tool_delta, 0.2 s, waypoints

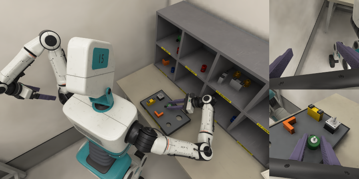R 192 977 628, -78 57 28, 34 0 94, 37. L -560 746 584, 26 85 46, 87 0 -49, 128. Camera 1847, -4 78 62, 100 5 0

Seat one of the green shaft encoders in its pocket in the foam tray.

R496500503500500500463 L500500500
